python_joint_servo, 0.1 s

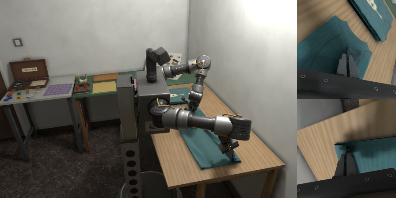R joints 98 34 -123 120 -55 -31 73, 517 -234 46, 40 4 -92, -91 -10 -40, 4. L joints 109 -6 -137 128 -73 12 156, 362 247 93, -2 64 -77, 82 45 36, 4. Torso joints 694. Base. Camera -64 -1235 1044, 6 87 -48, 100 -9 -4
right.servo_j([1.705, 0.602, -2.146, 2.088, -0.959, -0.539, 1.273])
right.gripper.move(0.004)
left.servo_j([1.899, -0.113, -2.383, 2.228, -1.274, 0.201, 2.721])
left.gripper.move(0.004)
torso.move(0.694)
base.move(0.000, 0.000, 0.000)

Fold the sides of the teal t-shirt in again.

right.servo_j([1.695, 0.611, -2.148, 2.100, -0.948, -0.571, 1.268])
right.gripper.move(0.000)
left.servo_j([1.875, -0.125, -2.390, 2.216, -1.277, 0.205, 2.755])
left.gripper.move(0.006)
